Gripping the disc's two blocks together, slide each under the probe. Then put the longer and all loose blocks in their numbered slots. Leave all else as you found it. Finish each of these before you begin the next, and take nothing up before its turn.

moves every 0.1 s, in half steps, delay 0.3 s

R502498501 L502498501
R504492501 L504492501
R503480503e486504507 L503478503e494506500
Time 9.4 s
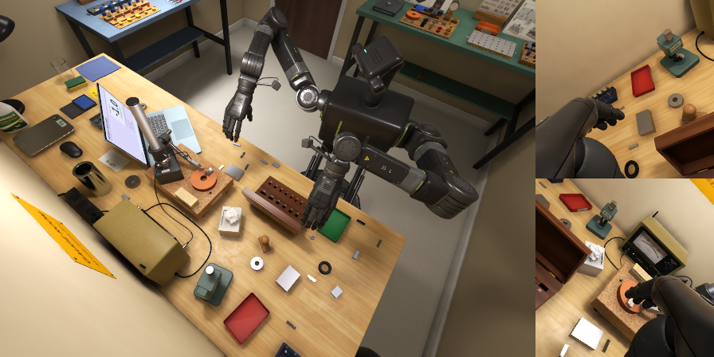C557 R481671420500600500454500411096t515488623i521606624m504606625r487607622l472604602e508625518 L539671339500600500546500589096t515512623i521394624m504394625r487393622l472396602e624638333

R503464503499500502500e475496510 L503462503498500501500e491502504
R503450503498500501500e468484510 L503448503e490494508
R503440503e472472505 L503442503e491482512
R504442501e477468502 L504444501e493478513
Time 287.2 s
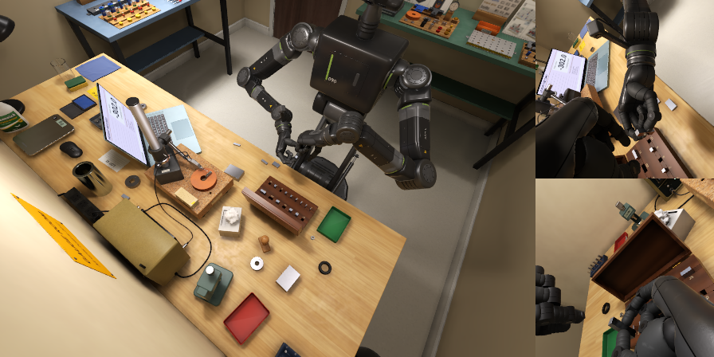C557 R536691398569507428430531435000t518535606i519555608m507545563r490542556l478542551e483689518 L539676394488598483574497433009t515470624i515436626m507457574r490460566l479461560e626664367

hold
hold
hold
L501500502
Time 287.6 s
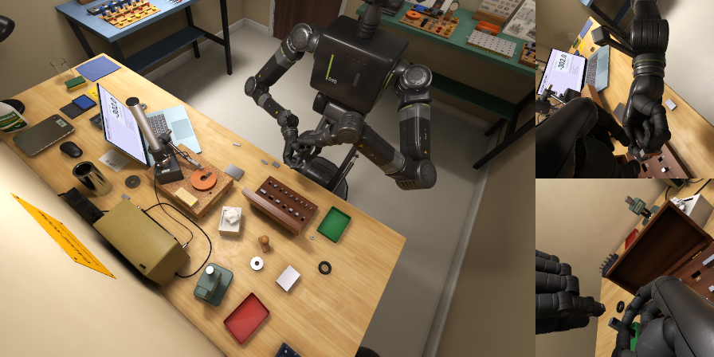C557 R541689393569501428431531435000t518535606i519555608m507545563r490542556l478542551e492697512 L539676393488598483574497433009t515470624i515436626m507457574r490460566l479461560e626664367

L501508502503500500500
L500518500
L500526500503502500500
L500528500501502502500
L501526502
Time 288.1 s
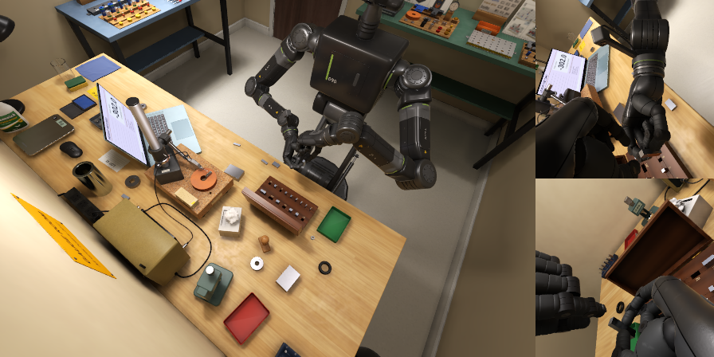C557 R541689393569501427431531435000t518535606i519555608m507545563r490542556l478542551e492697512 L539676394488598483574498433009t515470624i515436626m507457574r490460566l479461560e626664367

L501518502501500502500t500497500i501504500
L500510503t500495500i501506500
Lt500495500i501507500
L500502500t500495500i501507500
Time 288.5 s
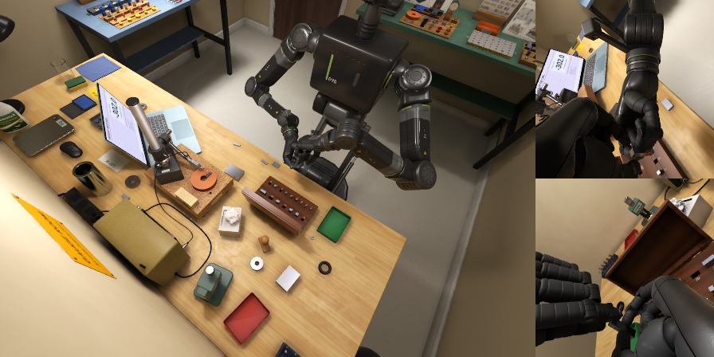C557 R541689393569501428431531435000t518535606i519555608m507545563r490542556l478542551e492697512 L539682393487598485574499433009t515470624i515436626m507457574r490460566l479461560e628667369

Lt500496500i501506500
L501502502t500496500
Lt500497499i500506498
Lt501495498i501509497m500500498r500500497l500500498
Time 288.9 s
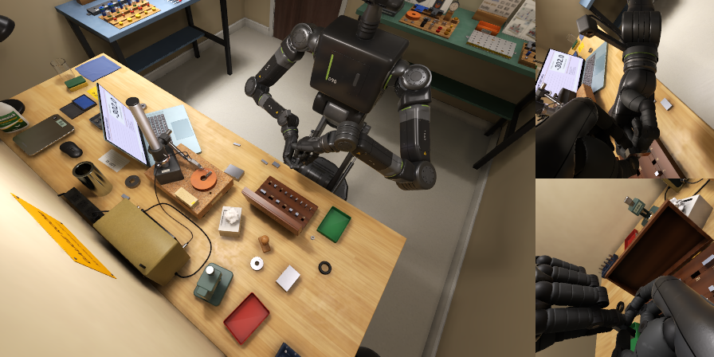C557 R541689393569501428431531435000t518535606i519555608m507545563r490542556l478542551e492697512 L539683394487598485574500433001t515466624i516442626m507457574r490460566l479461560e629668369

Rt502506497i501495498r500501500 Li501508497m500500497
Lt500494498i501507498m500500497r500500497l501500497
Li501506498m500500497r500500497
Lm500500497r500500497l501499498
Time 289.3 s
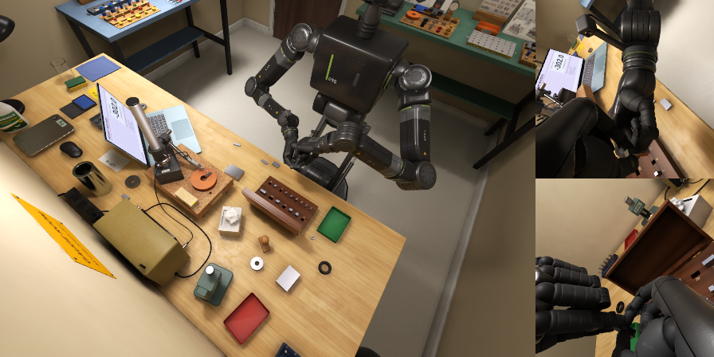C557 R541689393569501428431531435000t518535606i519555608m507545563r490542556l478542551e492697512 L539684394487598485574500433000t515464625i516445626m507457574r490460566l479461560e629669369

Rt500503498i500497498
Rt499500500i500499500 Lt501494498m500500497r500499498l500499498
R500498500501498502500t500499500i500501500
R500498500502498503500t500498500i500502500
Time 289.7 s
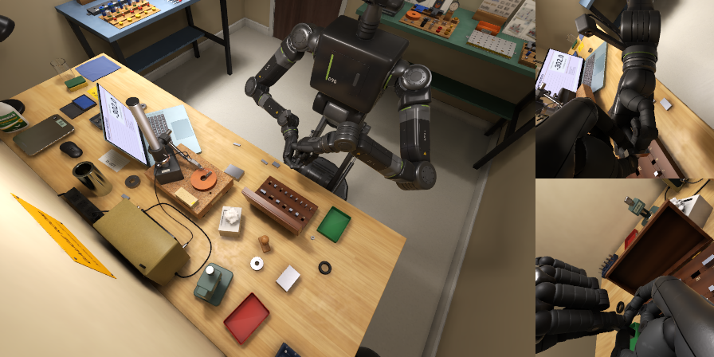C557 R541689393569501428431531435000t519535606i519555608m507545563r490542556l478542551e492697512 L539684394487598485574500433000t515464624i516445626m507456570r490460562l479461556e629669369

Rt500497500i500503500
R500498503504500502500t500497500i500503500
R500500503504498502500t500494500i499508499m500499504r500499502l500499501
R501498502502498503500t500497500m500498507r500498506l501497503 L500498500
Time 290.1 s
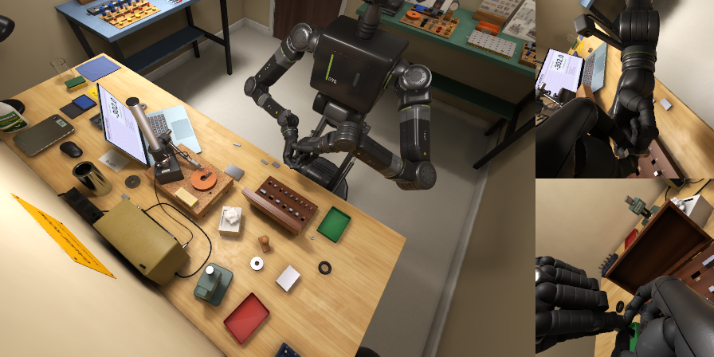C557 R541689393569502428431531434001t518534606i519556609m507545563r490542556l478542551e491697512 L539684394487598485574500433000t515464624i516445626m507456566r490459560l479460554e629669369

Rm500499507l501498505
R500498500501500502500i499501500m500500506
R495498506t499500500m499501504r500500502l500500502
R483498518501500502500r500500502l500500502
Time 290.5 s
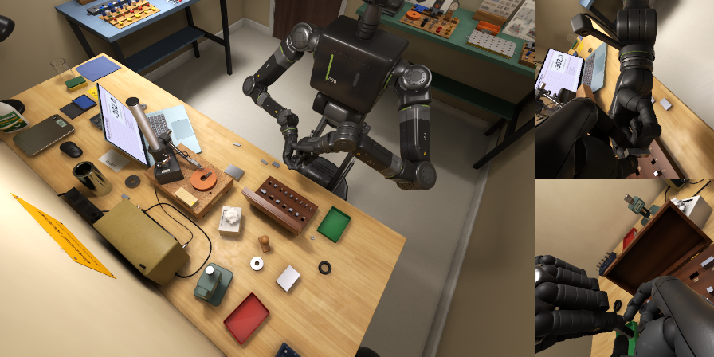C557 R541690393570505429431531435010t518528606i518564608m507543567r490541559l478540553e490695511 L539684394487598485574500433000t515464624i516445626m507456566r490459559l479460554e629669369

R469498533502498503500m500500502r500500502 L496504501499500498500
R457500542504496509500r500500502l500500502 L486514498498500497500
R445504551507492520500m500500501r500500502e436430548 L471530494495498494500
R439508552510488530500l500500502e426408545 L453552487492498489500
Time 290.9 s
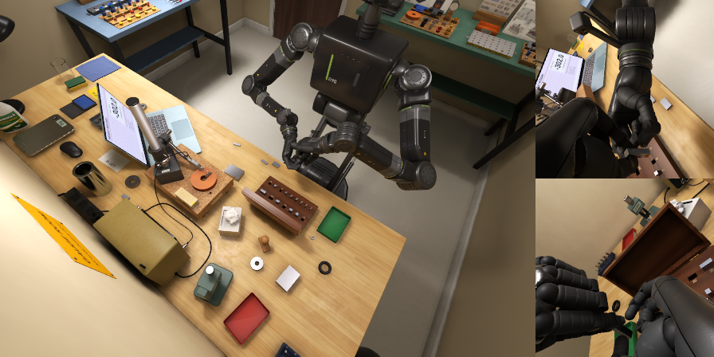C557 R540690394570506429431531435011t517529606i517565608m506543573r490540563l479539557e488694512 L539684393487598485574500433000t515464624i516445626m507456566r490459559l479460554e629669369

R437512552513486535500 L441570481489498486500
R439514548513486535500 L436580480486498485500
R439516548515486536500l501500500 L439586481486496485500
R441518548515484536500 L444588485486496485500
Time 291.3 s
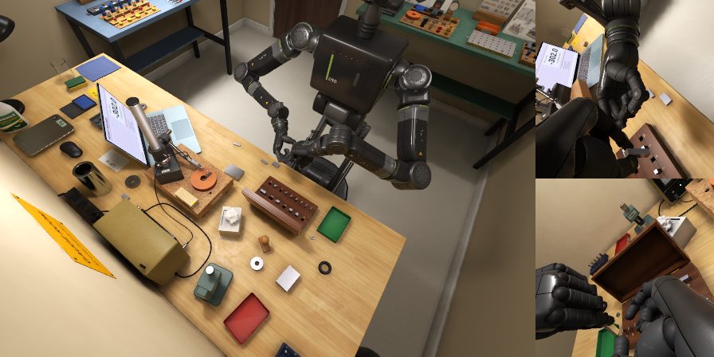C557 R530691403572518433430526433010t517528606i517565608m506543574r490540566l478539559e478682521 L534690392491598483574495433000t515464624i516445626m507456566r490459559l479460554e624670370

R441518548515484536500 L456576488489498488500
R441520548515484536500 L471562491491498492500
R442520546515486536500 L485544494494498495500
R443520544515486536500 L494534499495500496500
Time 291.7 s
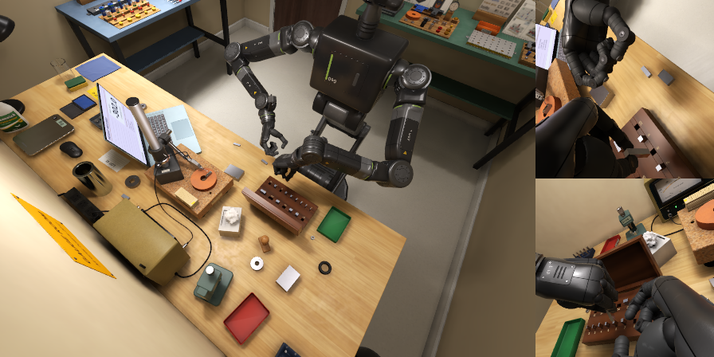C557 R518695413571541442432516428010t517528606i517565608m506543574r490540566l479539560e468664529 L522706388503597475574481436000t515464624i516445626m507456566r490459559l479460554e611672374

R446520545515486536500 L497520500496500498500
R445522546513484538500
R445524546513484538500 L502500499
R446526545515486536500e502464523
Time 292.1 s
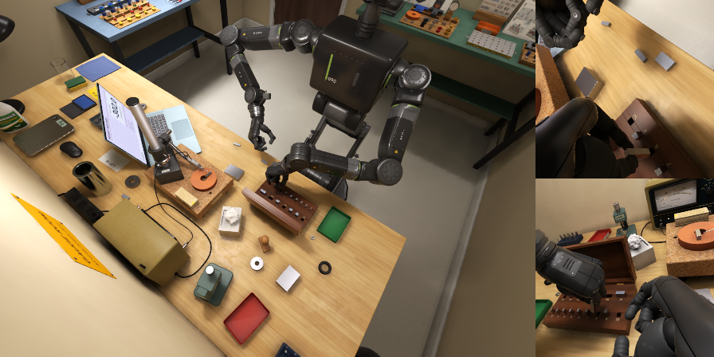C557 R506700423563562454436507423010t517528606i517565608m506543574r490540566l479539560e465650535 L518716387508595470574474438000t515464624i516445626m507456566r490459559l479460554e606674377

R446526545515486536500
R445526543515486536500
R446528545515484536500
R446530545515484536500
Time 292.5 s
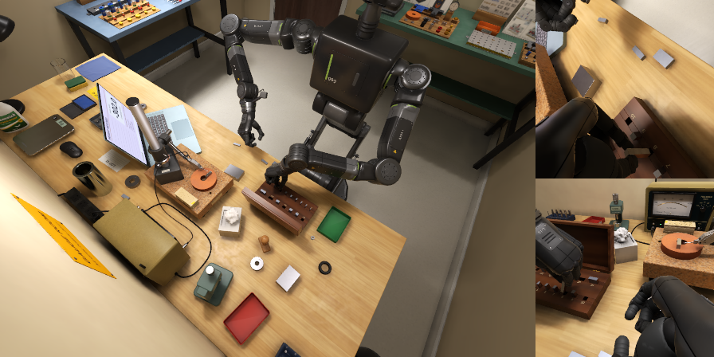C557 R494706432549580466444500417010t517528606i517565608m506543574r490540566l479539560e465642541 L517718387509595469574473438000t515464624i516445626m507456566r490459559l479460554e605674377

R448530544515486536500
R447532542513486538500 L503498500
R453536540515486536500
R456540538513486535500
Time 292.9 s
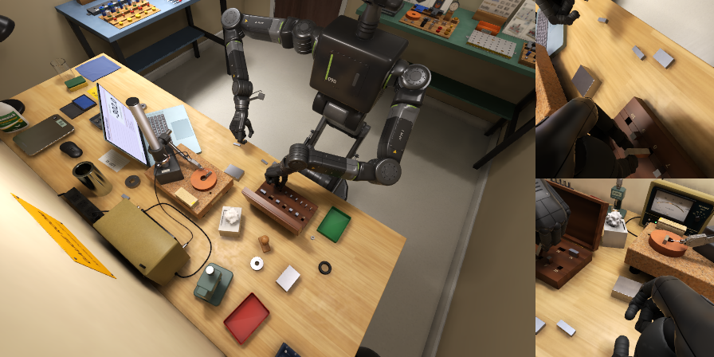C557 R483712442531593479453496412010t517528606i517565608m506543574r490540566l479539560e467639545 L518718387509595469574473438000t515464624i516445626m507456566r490459559l479460554e605674377

R464538532513488530500
R474528522507492522500
R487514512505496514500
R496504505502498506500
